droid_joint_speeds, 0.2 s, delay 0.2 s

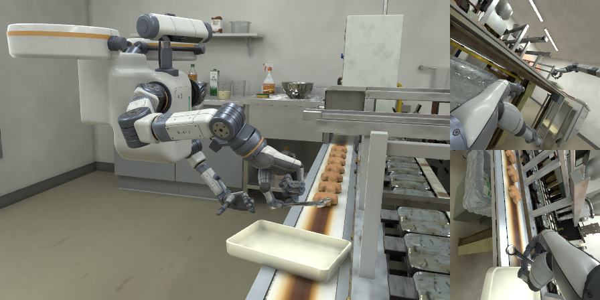R joints 64 68 -48 59 100 -64 -74, 536 -472 878, 32 -24 -92, 67 74 4, 0, tips 18 34 107, 19 55 107, 6 44 70, -10 41 62, -22 40 56. L joints -19 27 -20 72 -25 66 97, 260 72 663, 1 -99 -13, -90 5 -44, 96, tips 15 12 123, 21 -106 124, 4 -106 125, -13 -107 122, -28 -104 102. Torso joints 460. Camera 662 -1312 1176, -29 93 -21, 95 30 2

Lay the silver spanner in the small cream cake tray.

[0.23, -0.18, 0.03, -0.67, -0.16, -0.02, -0.23, 1.00, 0.000, 0.000, 0.000, 0.000, 0.000, 0.000, 0.000, 0.000, 0.000, 0.000, 0.000, 0.000, 0.000, 0.000, 0.000, 0.00, 0.00, 0.00, 0.00, 0.00, 0.00, 0.00, 0.00, 0.000, 0.000, 0.000, 0.000, 0.000, 0.000, 0.000, 0.000, 0.000, 0.000, 0.000, 0.000, 0.000, 0.000, 0.000, 0.000]
